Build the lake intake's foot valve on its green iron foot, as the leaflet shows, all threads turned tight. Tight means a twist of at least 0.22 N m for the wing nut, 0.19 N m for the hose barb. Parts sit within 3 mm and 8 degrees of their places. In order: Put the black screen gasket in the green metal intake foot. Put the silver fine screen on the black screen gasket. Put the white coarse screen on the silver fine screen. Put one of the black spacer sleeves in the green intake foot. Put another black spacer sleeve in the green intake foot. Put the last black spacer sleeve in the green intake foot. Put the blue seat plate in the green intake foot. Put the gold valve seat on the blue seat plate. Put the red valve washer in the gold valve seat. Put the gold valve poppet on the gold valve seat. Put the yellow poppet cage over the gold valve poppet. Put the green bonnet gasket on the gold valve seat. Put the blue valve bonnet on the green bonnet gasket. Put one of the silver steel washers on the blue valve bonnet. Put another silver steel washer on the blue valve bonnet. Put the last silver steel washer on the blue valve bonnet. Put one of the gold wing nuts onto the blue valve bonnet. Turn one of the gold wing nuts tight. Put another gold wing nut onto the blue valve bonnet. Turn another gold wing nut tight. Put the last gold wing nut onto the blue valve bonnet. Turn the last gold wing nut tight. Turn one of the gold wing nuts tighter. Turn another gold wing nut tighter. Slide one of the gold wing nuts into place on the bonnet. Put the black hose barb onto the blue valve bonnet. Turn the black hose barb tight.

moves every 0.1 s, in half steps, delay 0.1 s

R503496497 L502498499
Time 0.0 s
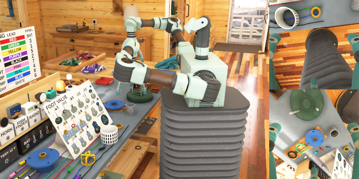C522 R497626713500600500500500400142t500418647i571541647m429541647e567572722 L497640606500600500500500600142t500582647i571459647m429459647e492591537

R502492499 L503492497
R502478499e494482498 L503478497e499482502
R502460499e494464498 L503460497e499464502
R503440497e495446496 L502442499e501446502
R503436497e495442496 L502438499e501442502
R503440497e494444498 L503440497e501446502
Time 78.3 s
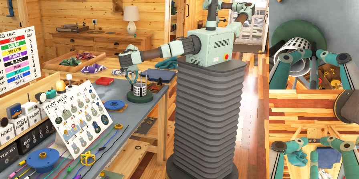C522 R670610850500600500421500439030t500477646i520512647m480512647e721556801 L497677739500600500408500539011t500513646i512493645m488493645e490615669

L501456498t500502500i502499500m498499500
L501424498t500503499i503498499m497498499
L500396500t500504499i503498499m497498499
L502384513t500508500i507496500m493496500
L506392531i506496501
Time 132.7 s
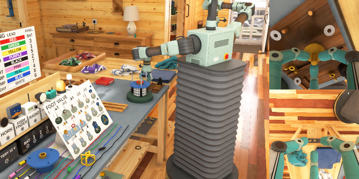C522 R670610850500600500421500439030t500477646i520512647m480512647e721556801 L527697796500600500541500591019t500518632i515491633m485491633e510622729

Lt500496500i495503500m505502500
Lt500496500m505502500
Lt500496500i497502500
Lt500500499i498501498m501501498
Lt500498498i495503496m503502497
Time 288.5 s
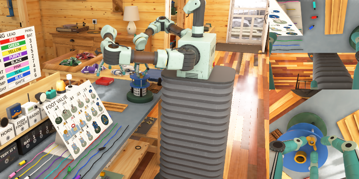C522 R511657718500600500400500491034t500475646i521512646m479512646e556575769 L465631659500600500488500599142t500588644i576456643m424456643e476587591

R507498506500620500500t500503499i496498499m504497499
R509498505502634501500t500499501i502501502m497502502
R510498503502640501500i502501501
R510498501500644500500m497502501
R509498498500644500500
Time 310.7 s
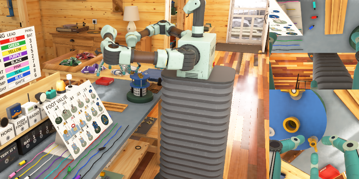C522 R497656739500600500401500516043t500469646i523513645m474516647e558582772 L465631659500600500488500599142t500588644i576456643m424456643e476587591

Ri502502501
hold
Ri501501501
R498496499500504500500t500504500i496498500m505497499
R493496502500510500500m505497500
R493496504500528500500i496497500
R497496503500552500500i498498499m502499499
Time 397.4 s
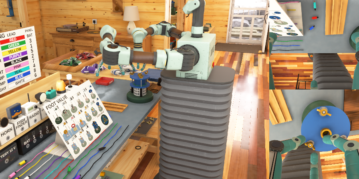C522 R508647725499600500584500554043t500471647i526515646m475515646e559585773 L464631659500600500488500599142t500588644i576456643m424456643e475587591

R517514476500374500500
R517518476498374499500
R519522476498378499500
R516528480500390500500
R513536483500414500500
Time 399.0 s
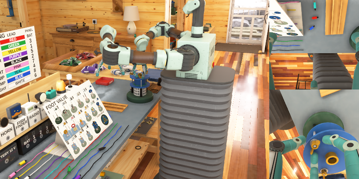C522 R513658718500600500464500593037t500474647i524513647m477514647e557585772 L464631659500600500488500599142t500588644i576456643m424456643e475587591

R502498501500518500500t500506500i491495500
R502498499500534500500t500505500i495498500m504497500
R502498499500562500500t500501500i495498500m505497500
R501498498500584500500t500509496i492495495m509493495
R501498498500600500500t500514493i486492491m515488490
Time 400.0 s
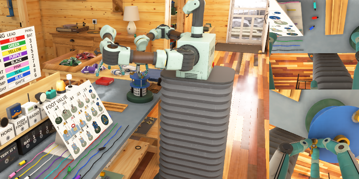C522 R513658718500600499554500584011t500487647i511506646m489509646e557591773 L464631659500600500488500599142t500588644i576456643m424456643e475587591

R503498497500608500500m506490495
R503498497500606500500t500509496i494496497m505490496
R501496498500606500500i495497497m504490496e496534499 Le499502502
R501498498500606500500i494497497
R501498498501608498500m503490497
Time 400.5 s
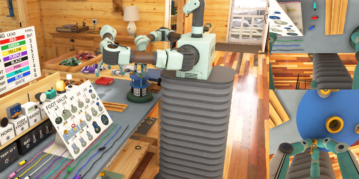C522 R513658718500600499599500514011t500487647i512506646m490510646e558598773 L464631659500600500488500599142t500588644i576456643m424456643e475587591

R501498498500608500500t500508496i495498498m502489497
R501498498500608500500t500509495i494497497m503488496
R501498498500608500500t500510495i493497497m503487496
R501496498500608500500m503486495
R501498498500608500500t500511495i491497496m503484495
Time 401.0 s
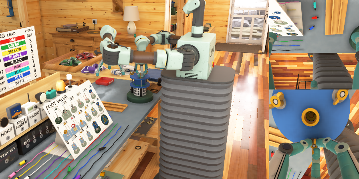C522 R513658718500600499584500446011t500487647i512506646m491511646e558603773 L464631659500600500488500599142t500588644i576456643m424456643e475587591

R501498498500608500500
R500498500500608500500i491498496
R500498500500608500500
R500496500500604500500
R500498500500584500500t501511495i492499497m499485497
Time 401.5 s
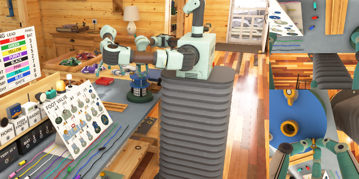C522 R513658718500600500513500401011t500486647i511505646m494512645e557611772 L464631659500600500488500599142t500588644i576456643m424456643e475587591

R500498500500562500500
R499498502500546500500t501511495i494500498m497484498
R499498502500540500500t501511495i495501498
R499498502500538500500t501511495i495502498m495483499
R502498501500498500500t501510495m493483499
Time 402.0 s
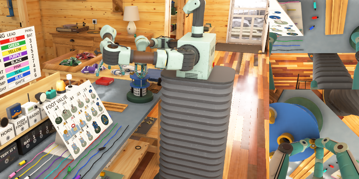C522 R513658718500600500475500403013t500485648i511504646m498516644e557613771 L464631659500600500488500599142t500588644i576456643m424456643e475587591

Rt501510495i494503498m492483500
Rt501511495
Rt501510495i494500498
hold
R502498501500500500500t501509496i497498498m496491499
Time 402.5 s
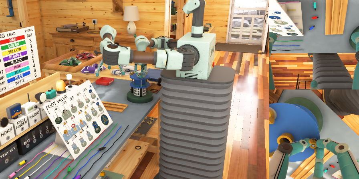C522 R513658718500600500476500403013t500485648i510508646m498516644e557613771 L464631659500600500488500599142t500588644i576456643m424456643e475587591

R502496501500488500500t500504498i499499499m498495500
R502496501500472500500t500499500i501500500m499500500
R502496501500460500500t500498500i502501500m498501500
R502494501500456500500t500497500i503502500m497501500
R502482499500466500500t500496500i504502500m496502500
R502466499500480500500t500490499i509505500m487501502
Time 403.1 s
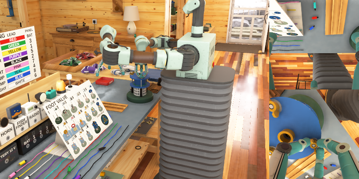C522 R513658718500600501495501400017t500483648i512509646m497517643e557611771 L464631659500600500488500599142t500588644i576456643m424456643e475587591

R498444506500478500500t500489499i511506500m482500502
R492428514500466500500i509504500m484499502
R481434528500436500500i506502501m489498502
R472454540500408500500m494498501
R465478548500388500500
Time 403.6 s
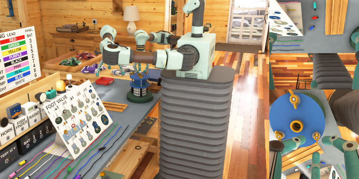C522 R512648720500600500520501402040t500471647i523514646m478517646e557601772 L464631659500600500488500599142t500588644i576456643m424456643e475587591

R462496551500378500500m498499500
R461508553500376500500
R461514553500376500500
R462524551500380500500
R465534548500386500500
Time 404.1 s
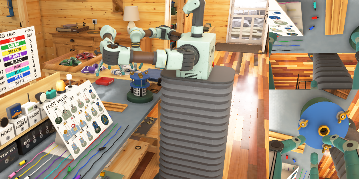C522 R504647731500600500588500452042t500471647i525514647m475515647e559592774 L464631659500600500488500599142t500588644i576456643m424456643e475587591

R474544538499408502500
R482550526499436502500
R492544512499466502500
R499532504
R500516500502496501500
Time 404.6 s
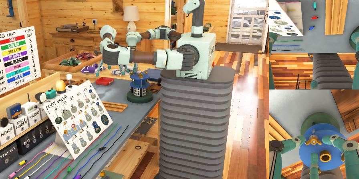C522 R498656739500600499599500511042t500471647i525514647m475515647e559594774 L464631659500600500488500599142t500588644i576456643m424456643e475587591

R502506499
hold
hold
hold
R501496496t500507500i494497500m505496500
R501494496500502500500t500512500i490494500m510494500
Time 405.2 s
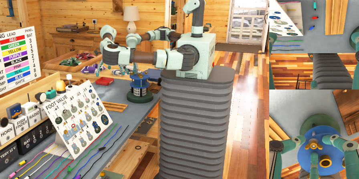C522 R498659739500600500599500513042t500471647i525514647m475515647e559595774 L464631659500600500488500599142t500588644i576456643m424456643e475587591

Rt500512500i489494500m510494500
R503494497500506500500t500512500i490494500m511494500
R503496497500518500500t500504499i495497498m505497498
R503498497500534500500t500508495i489494493m510494494
R503498497500550500500t500512492i483491488m515491489
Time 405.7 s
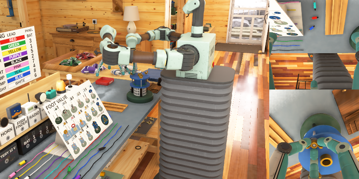C522 R498658739500600500600500509016t500484647i515507647m487508647e559595774 L464631659500600500488500599142t500588644i576456643m424456643e475587591

R503496497500562500500t500515491i479490486m518489487
R503496497500568500500t500516491i477492486m520488486
R503498497500572500500t500512493i479496488m515491490
R502500499500572500500t500507496i483496490m514492491
R502500499500572500500t500509495i480496488m515490489
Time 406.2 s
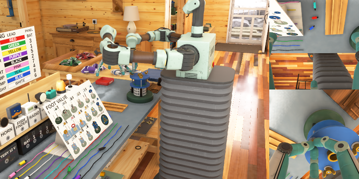C522 R498658739500600500594500466004t500492642i512500643m492506643e559597774 L464631659500600500488500599142t500588644i576456643m424456643e475587591

R502500499500572500500i479496487m516489488e497526497
R502500499500572500500t500509495i478498488
R504500499501574498500i479500489
R507500498501574498500
R507502498501574498500
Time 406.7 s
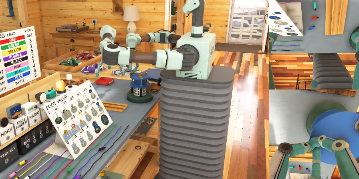C522 R497658739500600499560500420005t500493641i510492640m495510643e559602774 L464632659500600500488500599142t500588644i576456643m424456643e475587591

R507502496500572500500
R509504496501558498500i482504492
R509506496501542498500
R509508496499528498500t500510495i480502492m507490494
R510508495t500490506i504515508m485503509
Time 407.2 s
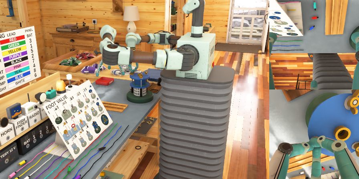C522 R497657739499600500524500403000t500494641i509492639m502505638e559603773 L464631659500600500488500599142t500588644i576456643m424456643e475587591

Rt500493504i501513506m488501507
Rt500503499i490508499m500495500
Rt500506498i490508499
R502496499500500500500t500498502i499513504m494500504
hold
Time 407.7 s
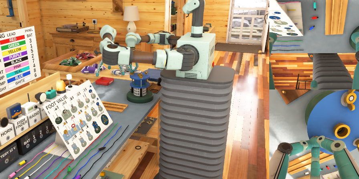C522 R496657739499600500518500402001t500491643i509492640m500504641e559604773 L464631659500600500488500599142t500588644i576456643m424456643e475587591

Ri500513504
Rt500497501i499512503m495499503
Ri499512503m495499502
R506500495500498500500i501510503
R506500495500494500500t500496501i502510503m494501502
R503498497500492500500t500496501i505510504m492503503
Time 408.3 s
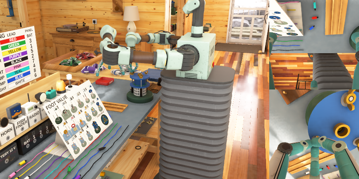C522 R496656740499600500517500402002t500488645i510496642m497503643e559603773 L464631659500600500488500599142t500588644i576456643m424456643e475587591

R501496496500488500500t500497501i506511504m492504503
R501496496501486498500i507509505m492504504
R501494496501484498500t500500501i506509505m492504504
R501492496501486498500m492505504
R504488495500488500500i500501501m491506504
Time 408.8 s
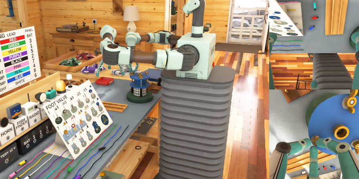C522 R497655739500600500525500403011t500484646i514508646m493503644e558602773 L464631659500600500488500599142t500588644i576456643m424456643e475587591

R508486494500490500500i498499500m492506504
R510486493t500501500i498498499m492506504
R510488493m494505503
Ri499498500m498502501
Ri499499500m503498499
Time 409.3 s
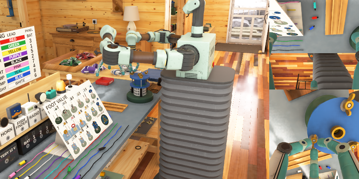C522 R498653738500600500531500405017t500485647i513508647m483510649e559601774 L464631659500600500488500599142t500588644i576456643m424456643e475587591

R502496499m505497498
hold
hold
R502492499500486500500t500495500i504503500m496502499
R502486499500468500500t500486500i512507500m488506500
